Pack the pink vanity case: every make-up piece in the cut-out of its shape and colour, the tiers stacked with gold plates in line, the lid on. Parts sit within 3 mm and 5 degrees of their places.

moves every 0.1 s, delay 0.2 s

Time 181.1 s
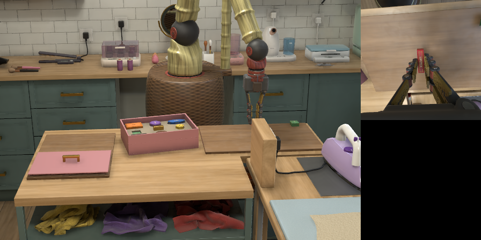C519 R571679773500600499600500497016e533532835

R445489484500535501500
R444496484500535501500
R444499485500535501500
R443501485500535501500
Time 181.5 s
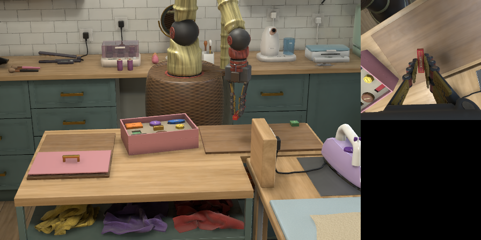C519 R551672766501600500588499453016e522529835

R443501485500535502500
R442501484500533502500
R444501484499531502500
R447501486499525501500
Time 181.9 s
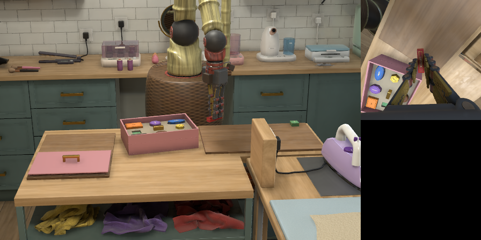C519 R528673759501600501556500417016e513529831

R453501488499518501500
R464500491500510501500
R476500494500505501500
R488499497
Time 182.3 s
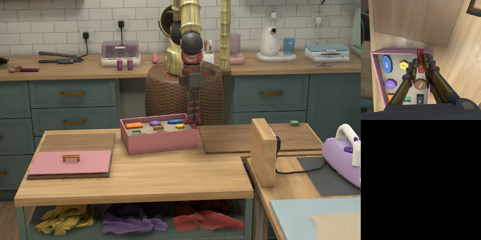C519 R508673753501600500527500404016e505531827

hold
hold
R499499501
hold
